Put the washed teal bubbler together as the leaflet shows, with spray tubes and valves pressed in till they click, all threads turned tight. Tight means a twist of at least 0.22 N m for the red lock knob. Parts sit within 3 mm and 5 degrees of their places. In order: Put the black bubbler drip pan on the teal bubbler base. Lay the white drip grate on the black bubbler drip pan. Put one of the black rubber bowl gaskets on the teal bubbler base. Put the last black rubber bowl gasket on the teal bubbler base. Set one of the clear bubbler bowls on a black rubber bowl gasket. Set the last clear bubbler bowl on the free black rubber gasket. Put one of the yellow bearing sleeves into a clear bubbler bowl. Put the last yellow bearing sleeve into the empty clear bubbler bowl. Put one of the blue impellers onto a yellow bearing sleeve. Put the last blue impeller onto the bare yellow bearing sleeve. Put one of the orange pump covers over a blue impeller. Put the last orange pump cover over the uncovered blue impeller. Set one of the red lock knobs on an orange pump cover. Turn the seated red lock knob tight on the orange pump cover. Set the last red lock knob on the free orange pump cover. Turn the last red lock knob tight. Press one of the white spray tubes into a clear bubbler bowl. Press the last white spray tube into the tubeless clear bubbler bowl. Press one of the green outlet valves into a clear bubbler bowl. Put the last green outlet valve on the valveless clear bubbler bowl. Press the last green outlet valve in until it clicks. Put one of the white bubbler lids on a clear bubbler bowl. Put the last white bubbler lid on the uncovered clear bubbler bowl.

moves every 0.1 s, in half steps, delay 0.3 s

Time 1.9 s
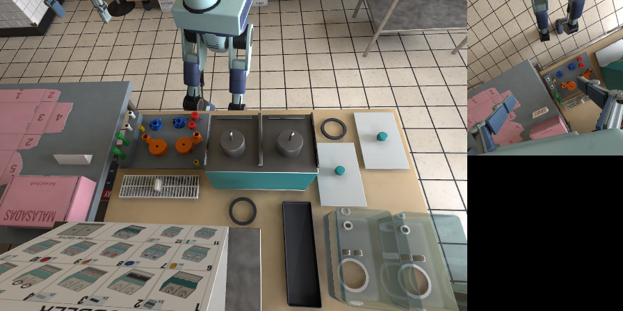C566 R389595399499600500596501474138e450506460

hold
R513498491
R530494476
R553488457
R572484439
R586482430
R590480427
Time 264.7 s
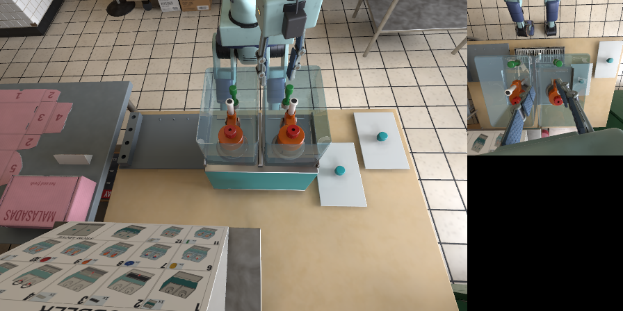C566 R521599342499600500598501522054e513507428

R602502449498472498500e553532451
R593504455500476498500
R580514460500480498500
R557534470498484498500
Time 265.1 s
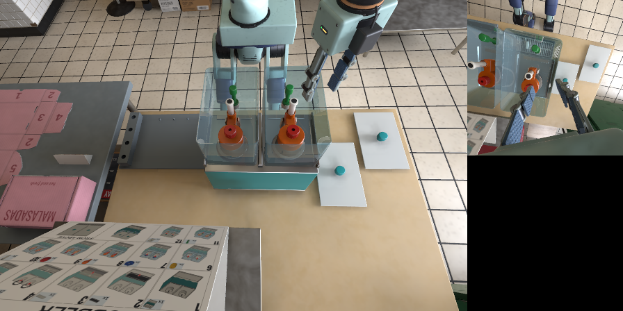C566 R544600330499600500591501542054e523512416

R541558480498488498500
R531584484498492498500
R526604485500494500500
R526612485500494500500
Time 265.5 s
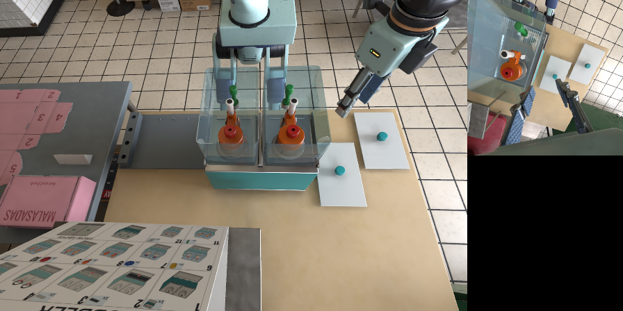C566 R560605323499600500584501555054e533519406

R528614486500492498500
R528614486498492498500
R526610485498494500500e534550465
R528614484498494500500e535556462
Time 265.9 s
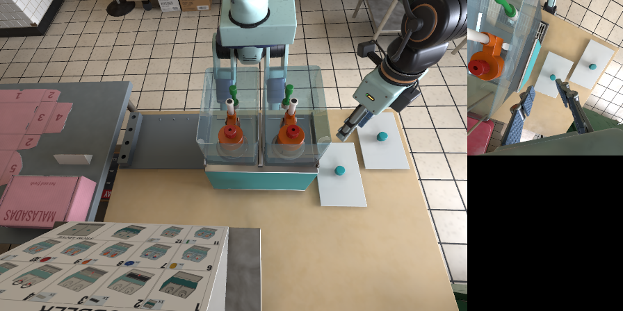C566 R566628320499600501580500559054e539526399

R528614484498492498500e531560461
R526610487500492498500
R524602487500494498500
R522586488498496500500
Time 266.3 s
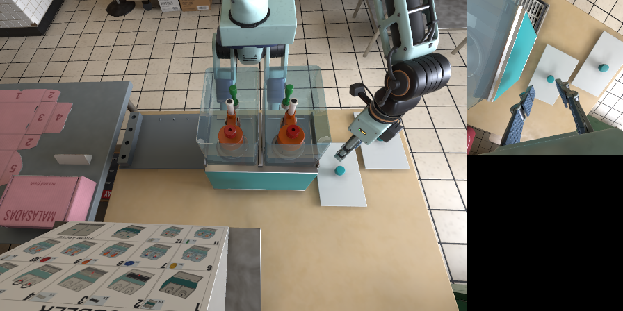C566 R572653316499600500577501564054e546538390

R515562491498496500500
R509532496
R502508498
hold
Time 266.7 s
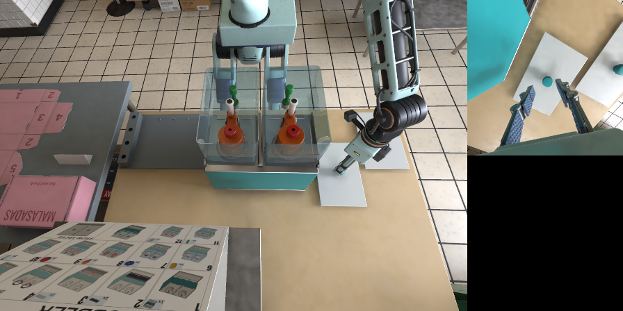C566 R577673314499600500574501567054e551552382

hold
R503518504
R505538505500500498500
R505546505
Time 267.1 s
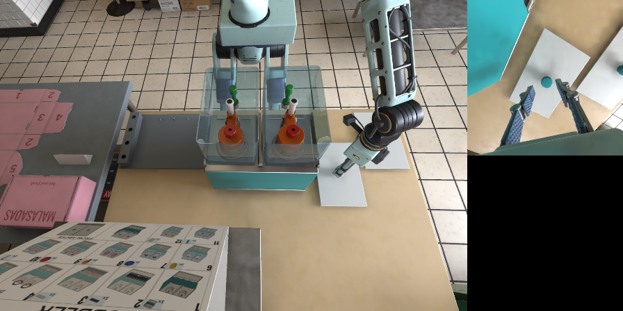C566 R577676314499600500574501568054e552555381

R502542502
R502530500
R500520498
R500510500
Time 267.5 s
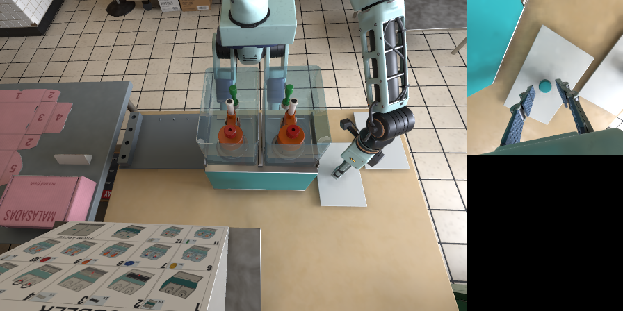C566 R578683315500600500574500568054e553559380

hold
hold
hold
R500500500500498500460
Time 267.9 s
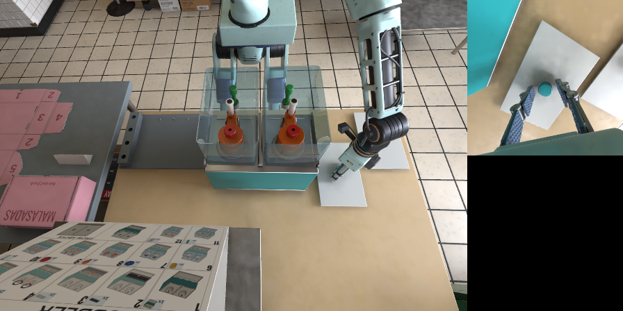C566 R578687314500600500574500568054e553562378

R500500500500498500460
R498500500500500500460
R500500500500502500460
R500500500500500500469
hold
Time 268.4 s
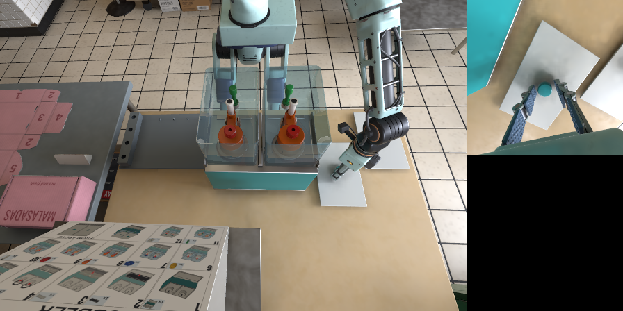C566 R578687314500600500573500568042e553562378

hold
hold
R498478500
R496452501
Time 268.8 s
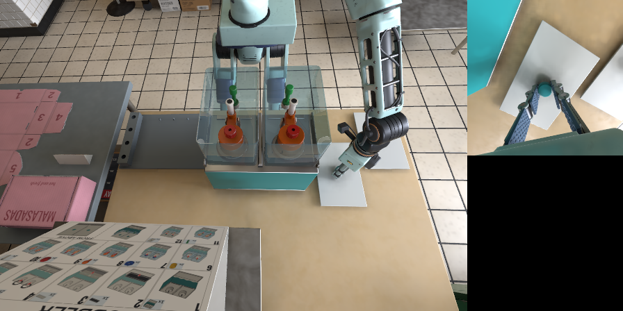C566 R578687315500600500573500568030e553562378

R492422502
R489400504
R489386506
R489378506e483436538
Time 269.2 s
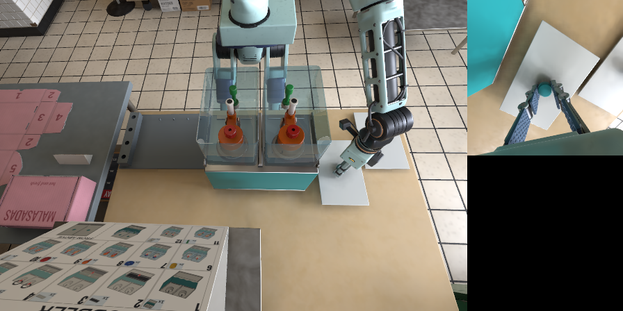C566 R578683315500600500573500568030e552558379

R489378504e483442538
R487378505e479444537
R487380507
R489378506
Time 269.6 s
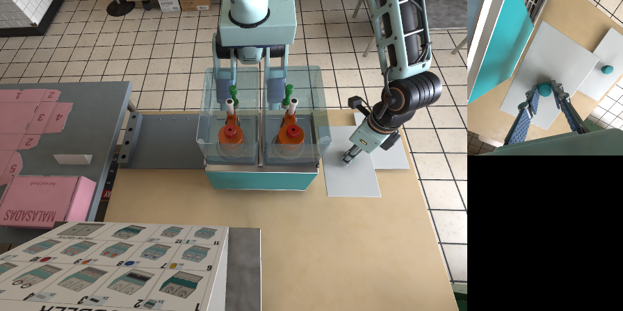C566 R575656316500600499573500568030e548544387

R487380505
R486380503
R487376505
R487384507
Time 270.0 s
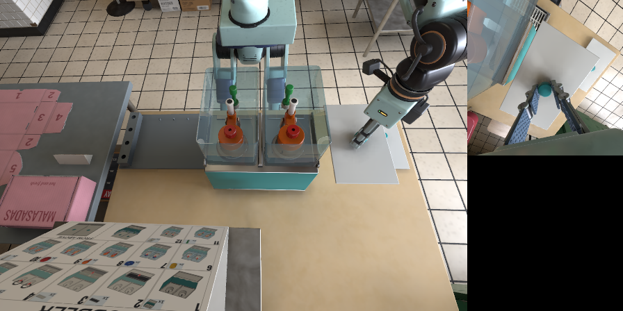C566 R573629317500600499573500568030e543532395

R487400505
R481420506
R464448513
R443474521
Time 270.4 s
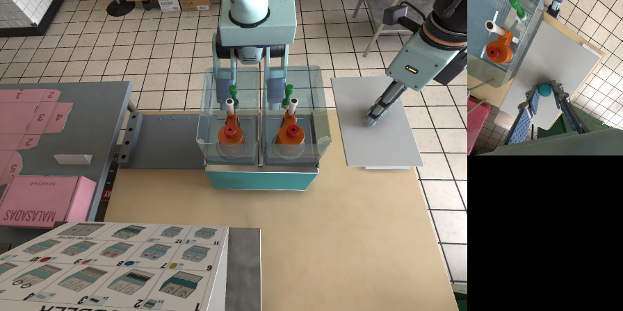C566 R570603318500600499573500568030e538525400

R418492528
R397500537500502500500e457460549
R390502540
R396504539
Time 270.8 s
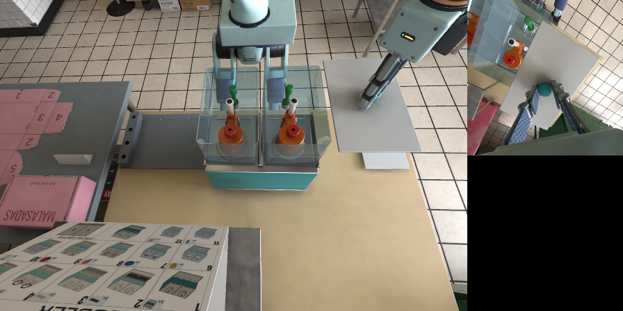C566 R560594321500600499573500568030e532520404

R409512532
R431520524
R458532514
R481536506
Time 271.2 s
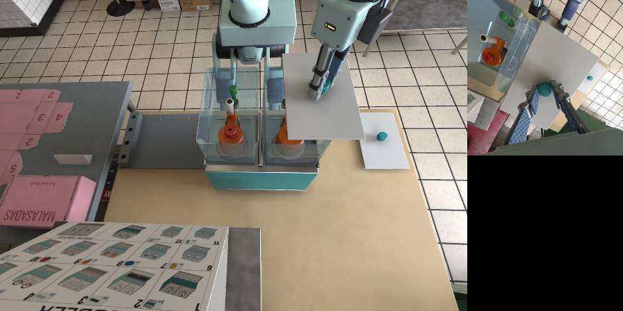C566 R537595330500600499574500567030e522512415

R492526502
hold
hold
hold
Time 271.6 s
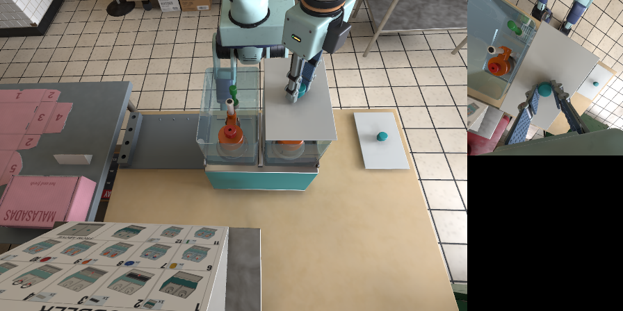C566 R529601332500600500574500568030e518510418

R502502498
R502504498502502500500
R500510498
R500514498
R500516500
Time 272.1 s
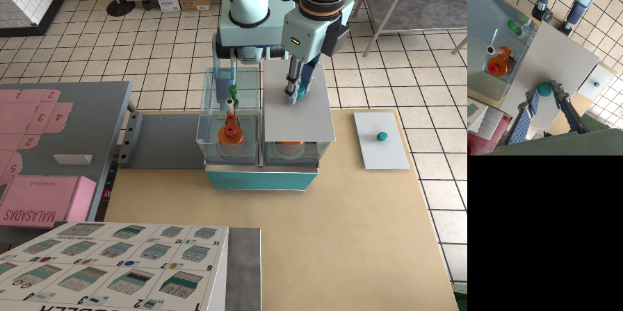C566 R529602332500600500574501568030e518511417

R500514500
R500510502
R500504500
hold
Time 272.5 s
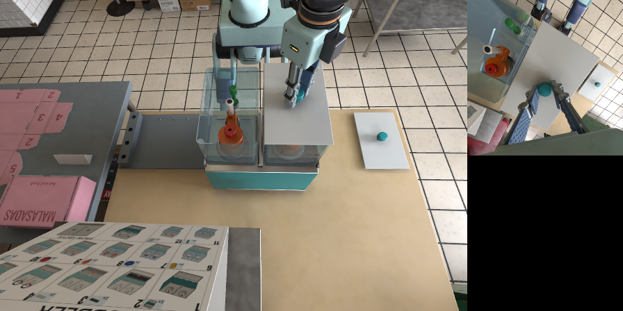C566 R529605332500600500574500567030e519511416

hold
R500502500500500500516
hold
R500502500
hold
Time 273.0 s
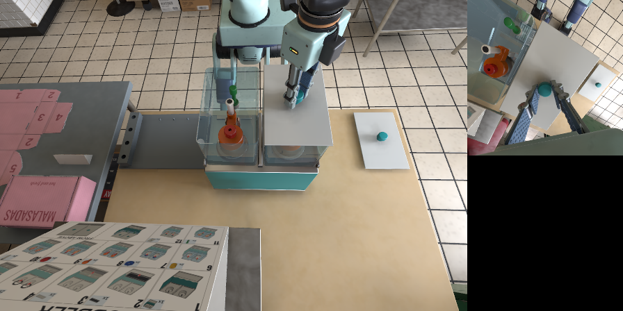C566 R529606332500600500574500567030e519511416

hold
hold
R502476502500498500508
R504454501
R517444503500496500500
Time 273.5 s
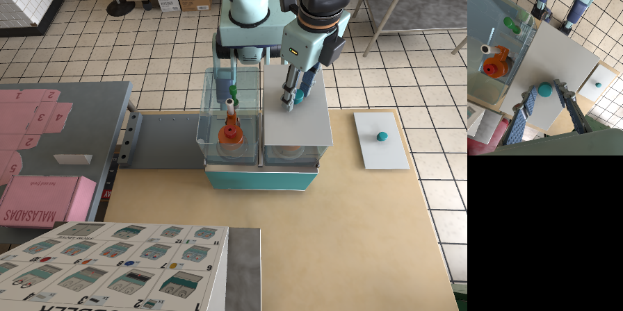C566 R529606332500600500574500567046e519511416

R531450504500492500500
R553468508500488500500
R569492511500484500500
R588518513500478500500
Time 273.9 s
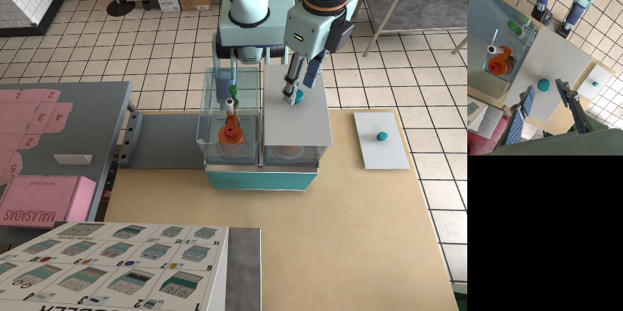C566 R530599332500600500573500568054e518510418

R596538514500476500500
R594556514500478500500
R586568512500480500500e542516484
R580578513500480498500
